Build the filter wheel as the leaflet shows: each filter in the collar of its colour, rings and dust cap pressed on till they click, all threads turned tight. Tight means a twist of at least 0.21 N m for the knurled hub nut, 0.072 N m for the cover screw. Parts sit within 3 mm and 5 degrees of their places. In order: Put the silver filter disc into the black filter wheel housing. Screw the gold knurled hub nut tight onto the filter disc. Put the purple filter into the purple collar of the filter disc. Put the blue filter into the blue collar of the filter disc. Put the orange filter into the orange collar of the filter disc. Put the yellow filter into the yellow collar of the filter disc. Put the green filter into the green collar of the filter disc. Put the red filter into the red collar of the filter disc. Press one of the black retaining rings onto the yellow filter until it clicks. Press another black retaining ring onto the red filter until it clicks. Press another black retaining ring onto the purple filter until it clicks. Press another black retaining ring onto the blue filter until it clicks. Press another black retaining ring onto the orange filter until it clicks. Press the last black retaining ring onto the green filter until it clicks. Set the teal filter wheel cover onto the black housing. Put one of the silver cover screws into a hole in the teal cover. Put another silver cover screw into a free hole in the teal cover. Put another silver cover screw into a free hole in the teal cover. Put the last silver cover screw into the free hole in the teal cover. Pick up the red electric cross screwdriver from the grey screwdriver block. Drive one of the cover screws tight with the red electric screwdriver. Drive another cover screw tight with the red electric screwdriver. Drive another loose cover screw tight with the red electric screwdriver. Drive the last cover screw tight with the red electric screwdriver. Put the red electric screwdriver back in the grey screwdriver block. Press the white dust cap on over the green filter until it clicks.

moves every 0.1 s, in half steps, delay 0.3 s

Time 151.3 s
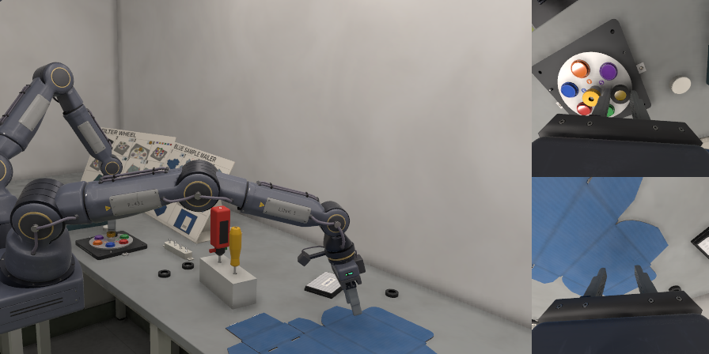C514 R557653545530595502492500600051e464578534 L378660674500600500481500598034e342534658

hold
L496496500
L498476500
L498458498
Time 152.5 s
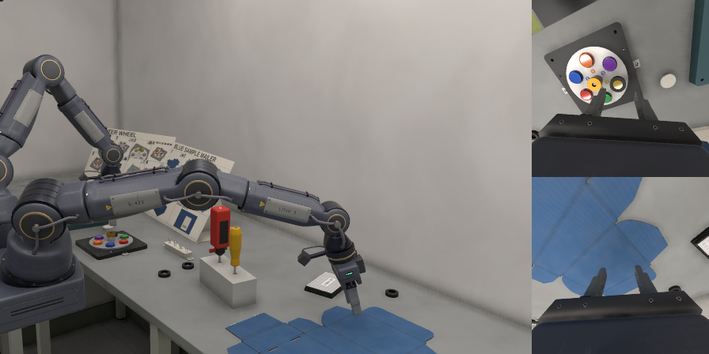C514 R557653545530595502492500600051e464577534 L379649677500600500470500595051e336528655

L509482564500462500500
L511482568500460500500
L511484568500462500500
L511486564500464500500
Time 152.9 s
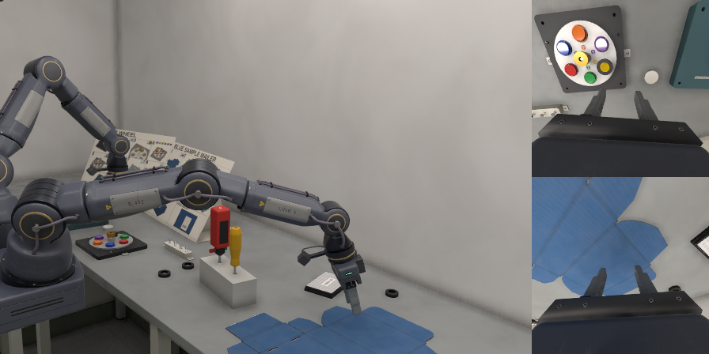C514 R557653545530595502492500600051e464577534 L381644689500600500446500584051e337529655

L508488552500470500500
L506490536500478500500
L501496520
hold
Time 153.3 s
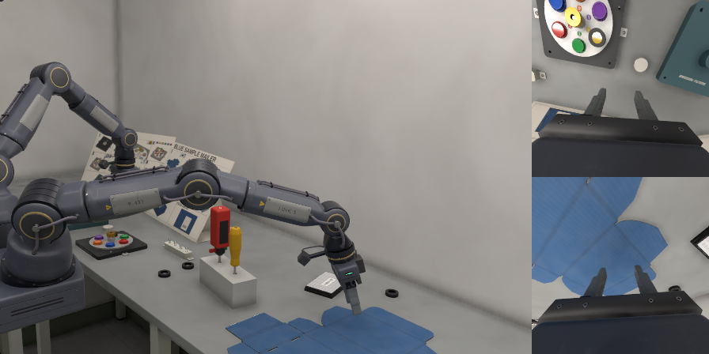C514 R557653545530595502492500600051e464577534 L384641702500600499425500566051e340533659

hold
hold
hold
hold
L498498498
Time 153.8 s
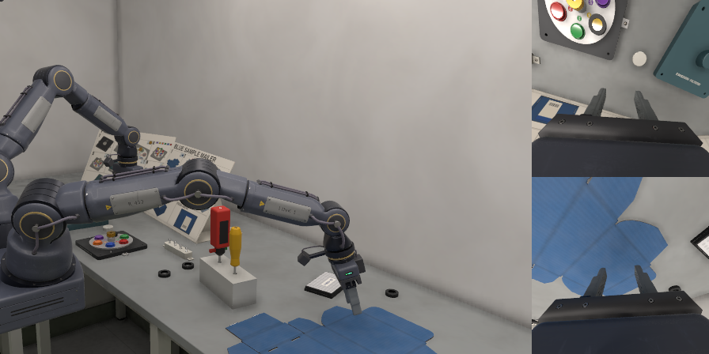C514 R557653545530595502492500600051e464577534 L384641706500600500421500561051e341535660

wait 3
B499498502
B498491508
B495480517
B493468527
B490459534
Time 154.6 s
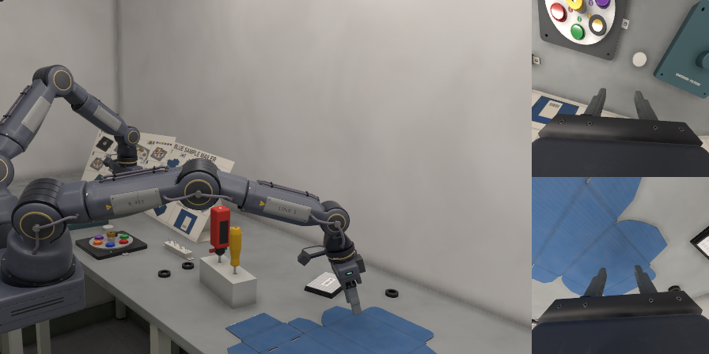C514 R557653545530595502491500600051e464577534 L384641706500600499420500561051e341535660

B489451541
B488443548
B487437554
B486434556
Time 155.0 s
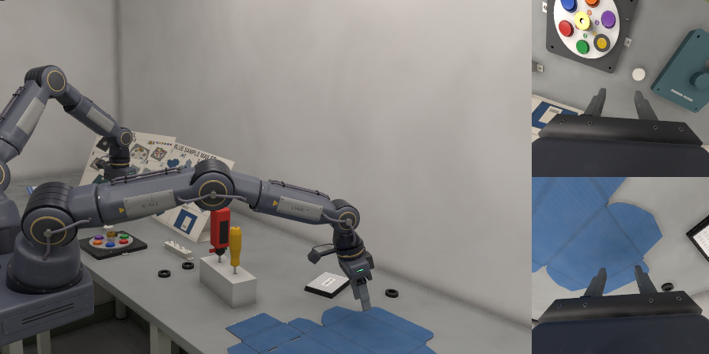C514 R564653551530595505483500599051e471577532 L379641697500600499416500554051e340535650

B486432557
B486431558
B486434556
L498500499 B487438553
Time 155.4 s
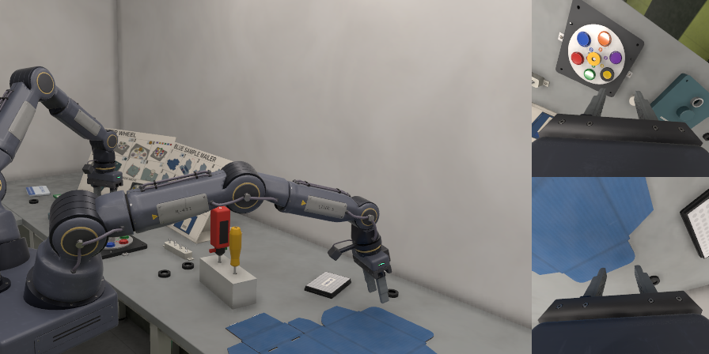C514 R576653563528595509468500595051e486577531 L371641679500600499408500540051e339535627

B488441550
B489449543
B490458535
B492467529
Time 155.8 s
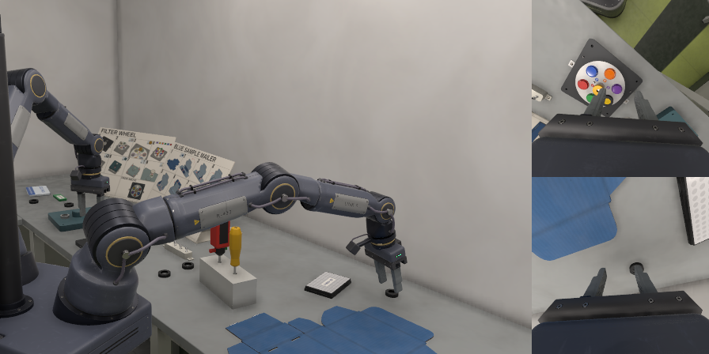C514 R587653578526595514453500588051e504577531 L365641659500600500403500525051e343535602

B495477520
B497488510
hold
hold
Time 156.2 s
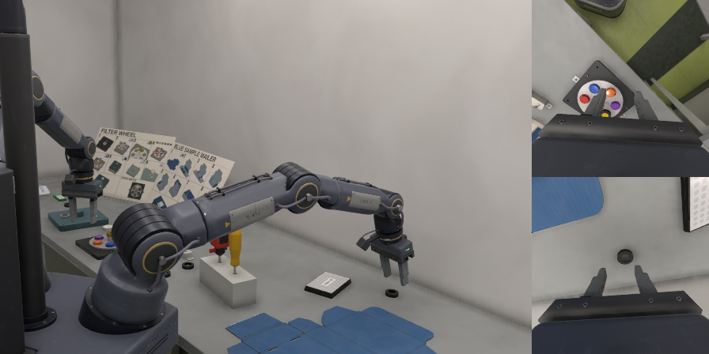C514 R593653588525595516445500583051e515577533 L364640646500600500401500515051e347535586

hold
hold
R499502497
R495514502499498502500
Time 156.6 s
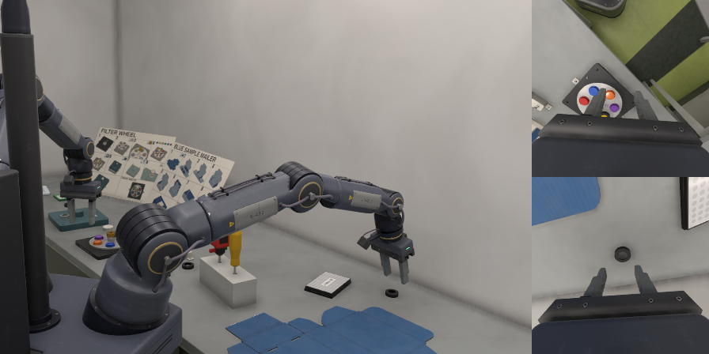C514 R593653589525595516444500583051e517577534 L364641645500600499401500514051e348535584

R490530506498498504500
R491540504
R495540502499500502500
R496532498
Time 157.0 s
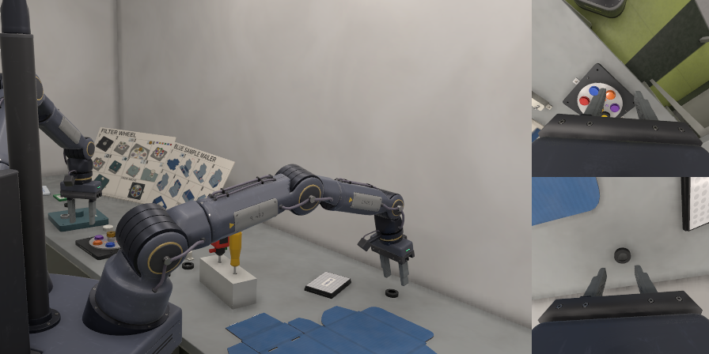C514 R593655589524596516443500582051e517578534 L364641645500600500401500514051e349535584

R496528498
hold
R496504498
hold
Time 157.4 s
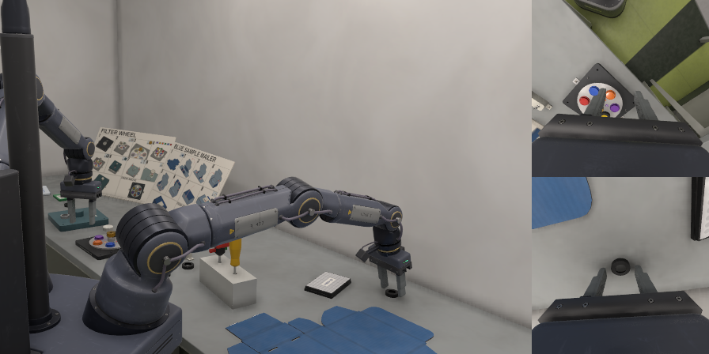C514 R592663590523596516443500582051e518586536 L364641645500600499401500514051e348535584

R497498496500500500473
hold
hold
hold
hold
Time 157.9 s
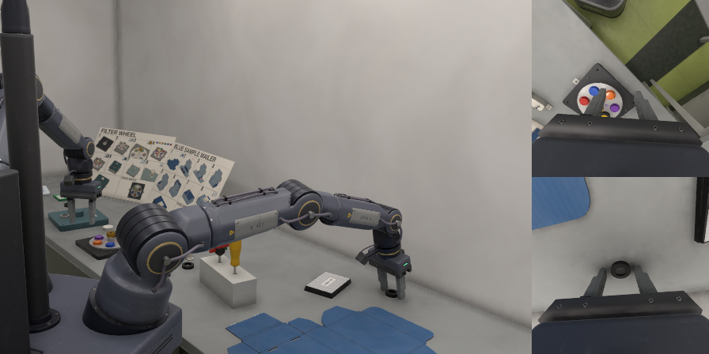C514 R592665590523596516443500582051e518587536 L364641645500600499401500514051e348535584

hold
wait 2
R496480498
R494460499501498498500
R476438499501486498500
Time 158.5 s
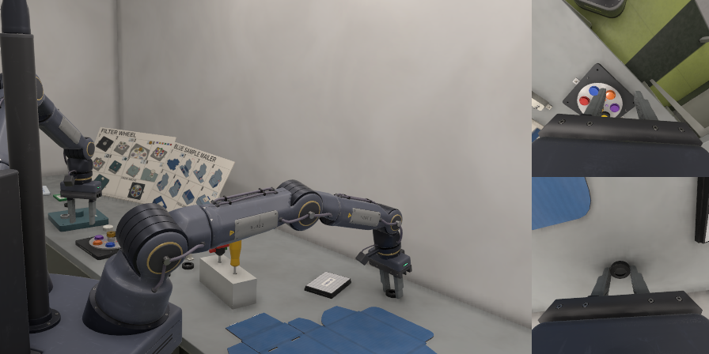C514 R592665590522596516443500582034e518587536 L364641645500600499401500514051e348535584

R452426498500472500500
R428422497499464502500
R411426495499460502500
R402432495500460500500
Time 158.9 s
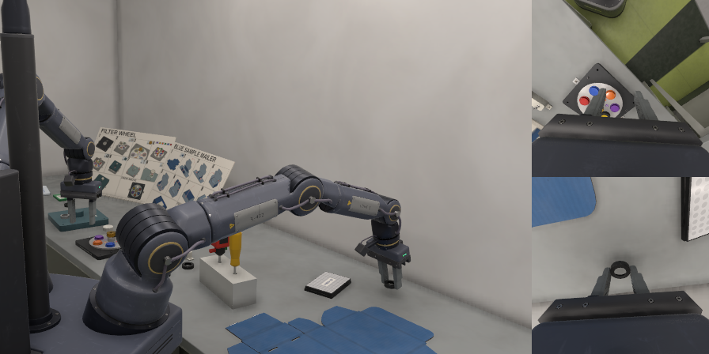C514 R589656590522596517438500579034e517579534 L364641645500600499401500514051e348535584

R397434495500462500500
R397436495499462502500
R399436496499462502500
R399436496499460502500
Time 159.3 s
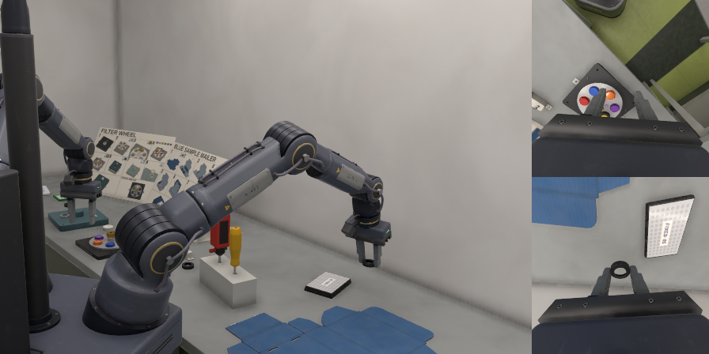C514 R571641589517596523419500558034e512554527 L364641645500600499401500514051e348535584

R399438496499462502500
R400438494499462502500
R402438495500464500500
R420450494500470500500
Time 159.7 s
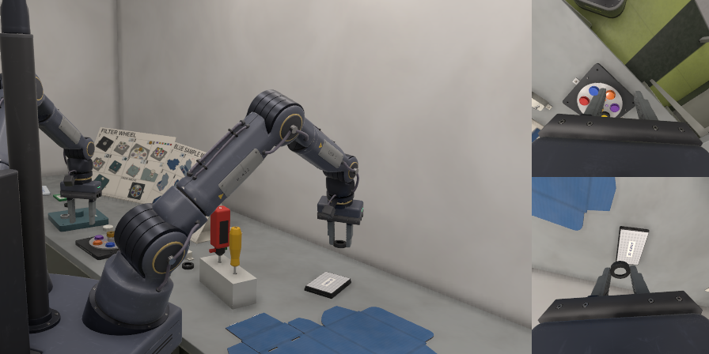C514 R550628589510596526406500534034e504537518 L364641645500600499401500514051e349535584

R444464496499478502500
R472482497
hold
hold
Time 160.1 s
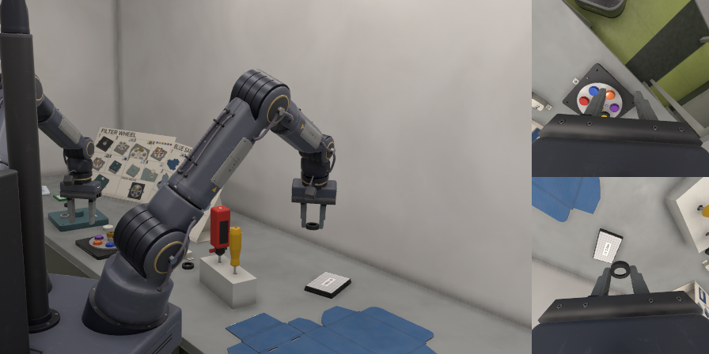C514 R532617588504596528401501511034e496527510 L364641645500600499401500514051e349535584

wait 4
R501500498
hold
hold
hold
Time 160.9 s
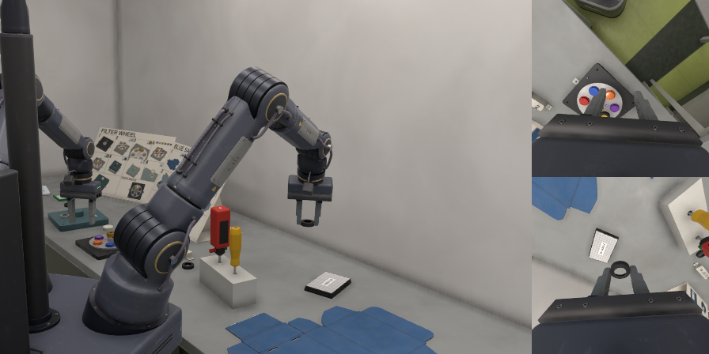C514 R530615588502596527400500508034e495526509 L364641645500600499401500514051e349535584

B501502500
B502507498
B504514496
B507522494
B510530492
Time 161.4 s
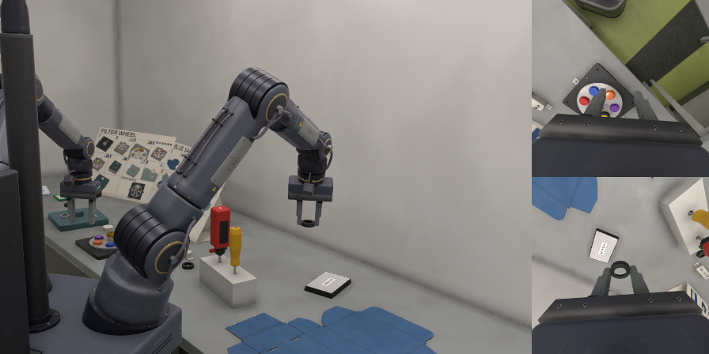C514 R530615588502596527400500508034e495527509 L364641645500600500401500514051e348535584

B512537490
B514543488
B516549486
B518555485
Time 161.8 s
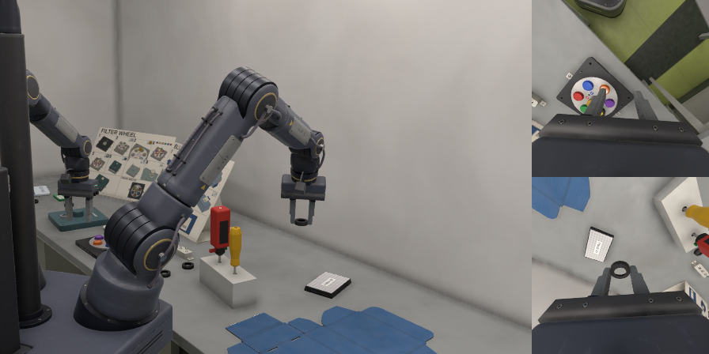C514 R525615591502596528400500509034e488527513 L359640651500600500401500516051e343535590

B520560483
B521563483
B522567482
B523569481
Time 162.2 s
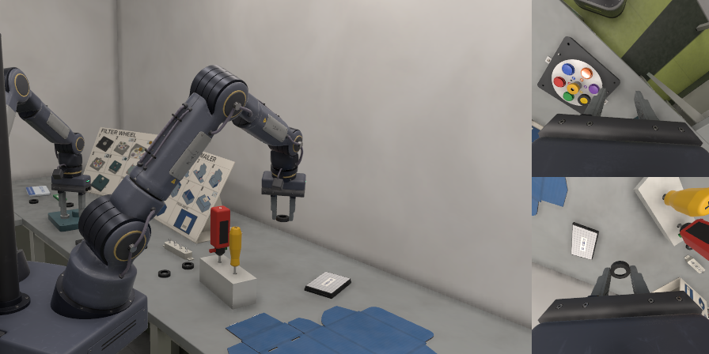C514 R512616598503596527401500513034e472527522 L349640665500600500402500520051e330535605

B524570480
B524571480
B524571480
B523569481
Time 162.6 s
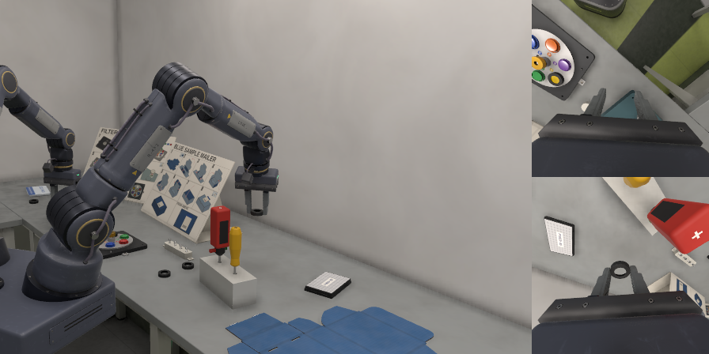C514 R495615610505596527402500519034e451527535 L335641685500600500403500525051e313535626

B522567482
B522565482
B521561483
B519556484
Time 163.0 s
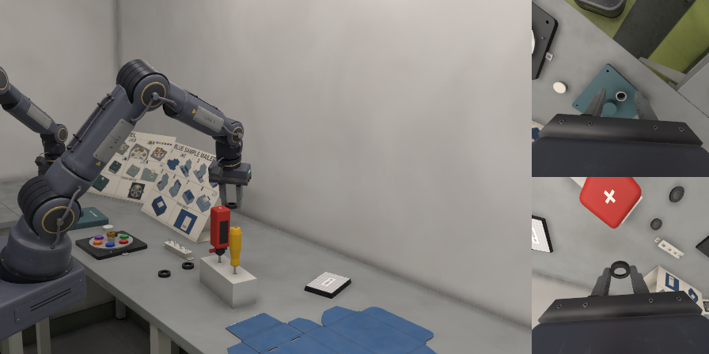C514 R477615624507596527403500524034e429527551 L322641707500600499405500530051e297535649

B517552486
B515546488
B513540489
B510533490
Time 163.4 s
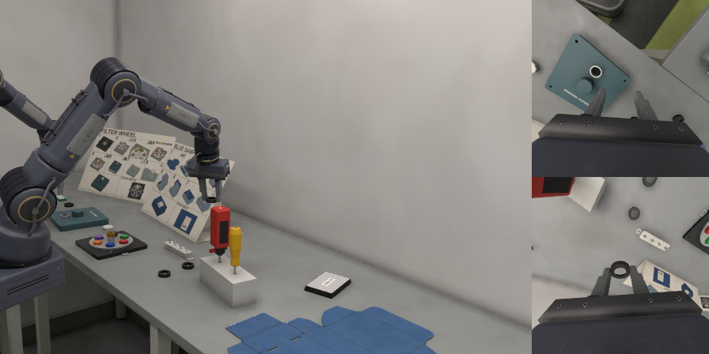C514 R462615636508596526404500529034e410527566 L311641728500600499406500535051e283535671

B508526492
B506519495
B504511498
hold
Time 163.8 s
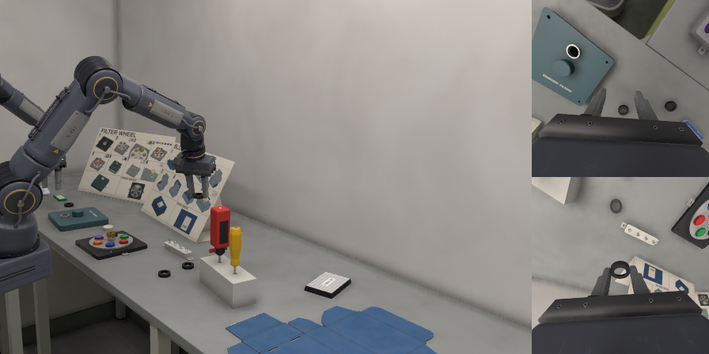C514 R452615645509596526405500532034e398526577 L305641741500600499408500538051e275535685

hold
hold
hold
hold
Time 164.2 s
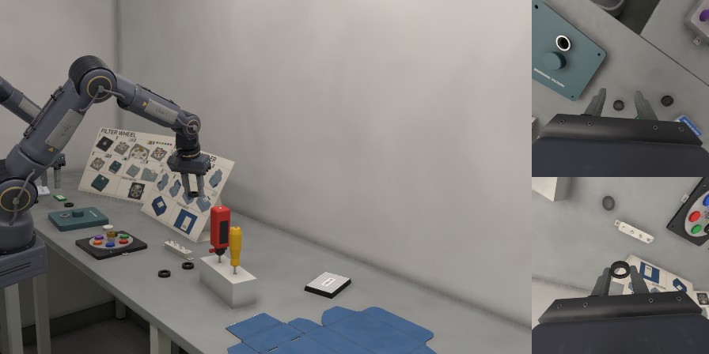C514 R449615648509596526406500533034e395526580 L302641746500600499408500539051e272535690

R474512505 L503508517500498500500
R451526508 L507518534
R427540515 L513532554500496500500
R412548518 L516538569500494500500
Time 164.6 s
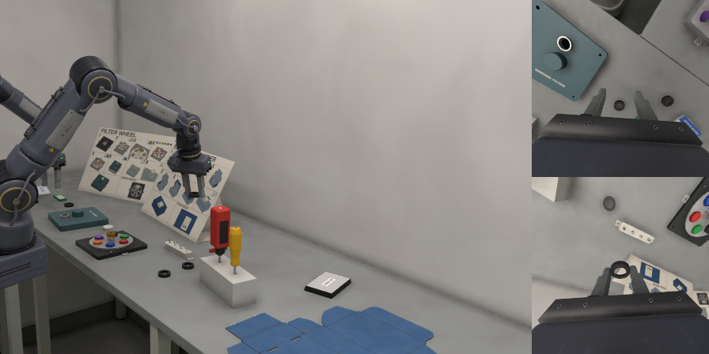C514 R449615648509596526406500533034e395527580 L303641745500600499408500539051e273535690

R404554520 L517542573500494498500
R406554519 L516538567502494498500
R404554518 L512530552
R404554520500498500500 L509520537502496500500
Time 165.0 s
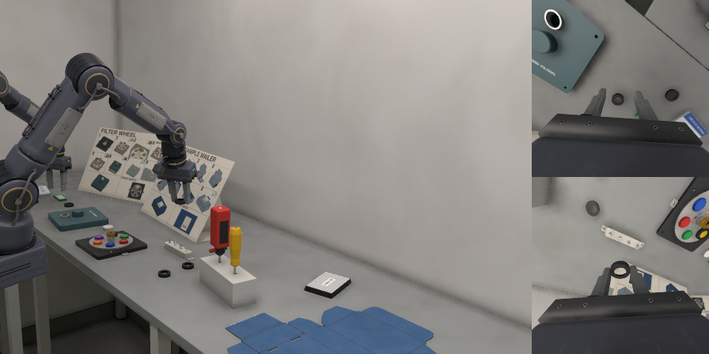C514 R436623651509596526406500533034e392525581 L305646756499600499407500536051e277545697

R406552521 L504508519
R406554519
R406556519
R412554518
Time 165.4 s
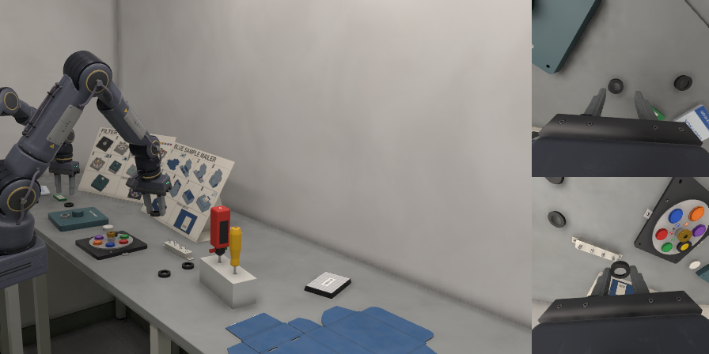C514 R416635655509596526405500533034e389524588 L308653767500600499406500533051e281558704

R432546512
R456536507
R477520503
hold
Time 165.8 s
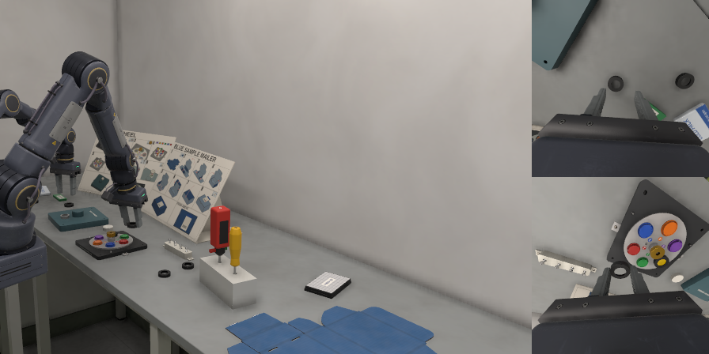C514 R397647660509596526405500532034e383524602 L308654768500600500405500533051e281559704

hold
hold
hold
hold
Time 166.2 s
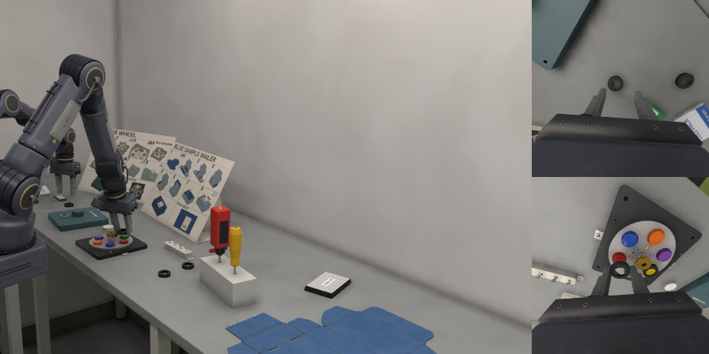C514 R391652661509596526405500532034e379526610 L308654768500600500405500533051e281559704

L500498498
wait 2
R498518498 L508512491
R498534498 L515528487
R500536498 L513538488
R500524498 L506538493
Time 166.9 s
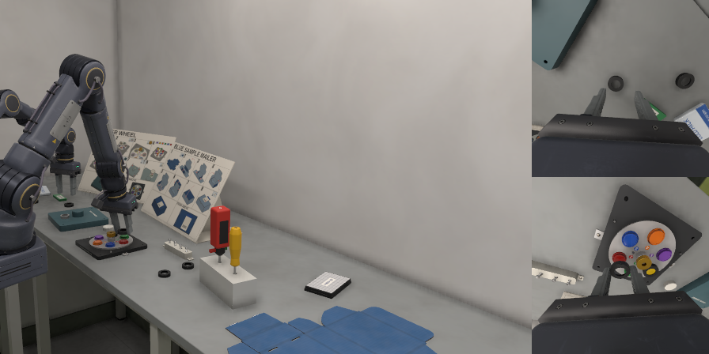C514 R391652661509596526405500532034e379526610 L309654768500600500405500533051e281559704

R501512496 L501534496
R498504498 L500526498
L498514498
hold
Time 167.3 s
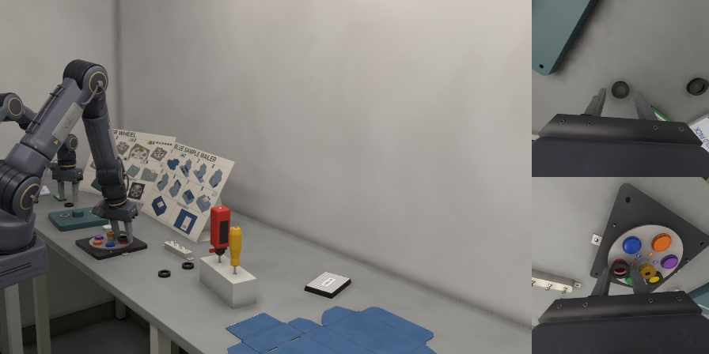C514 R391658661509596526405500532034e379529616 L311661767500600500405500533051e283562705

hold
hold
R500502498 L500498498500500500473
R500504498
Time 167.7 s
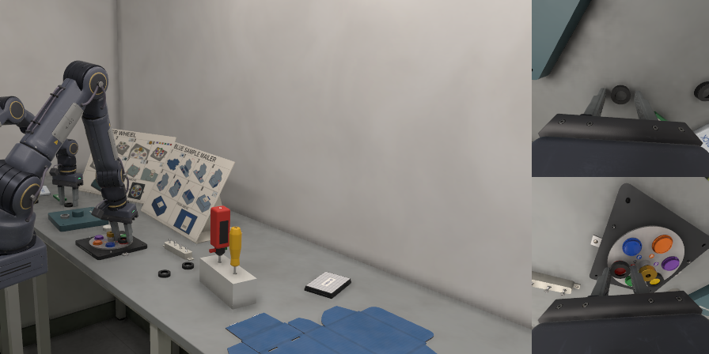C514 R391659661509596526405500532034e379530617 L311665767500600500405500533051e283564706

R501504496
R500504498
hold
hold
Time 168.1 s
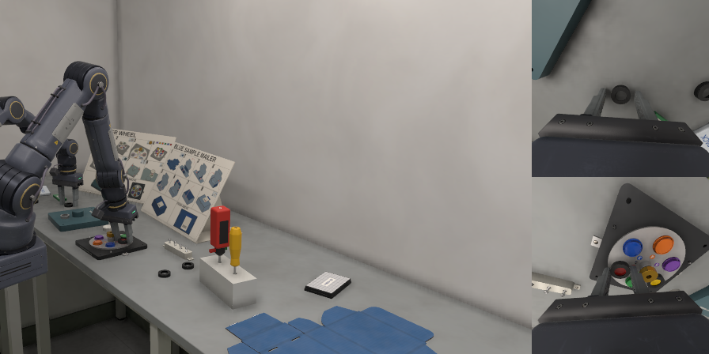C514 R392660661509596526405500532034e379530617 L311665767500600500405500533051e283564706

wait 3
R501508496
R501512496
R501516496
R500520498
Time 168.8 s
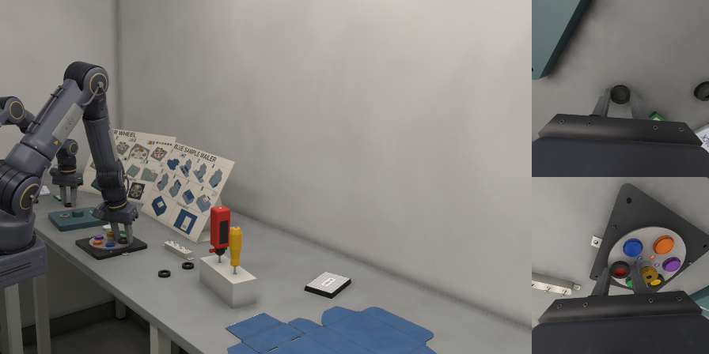C514 R392660661509596526405500532034e379530617 L311665767500600500405500533034e283564706

R500520498
R500520498
hold
hold
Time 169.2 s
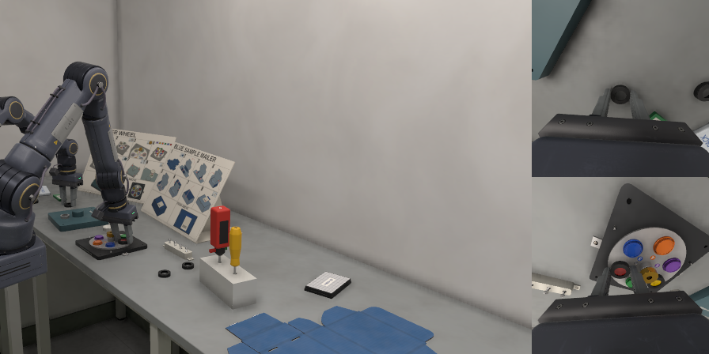C514 R392660661509596527405500532034e379531618 L311665767500600500405500533034e283564706

R500510498
R498500498500500500510
R498498498500500500506
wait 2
R498496498 L498494498
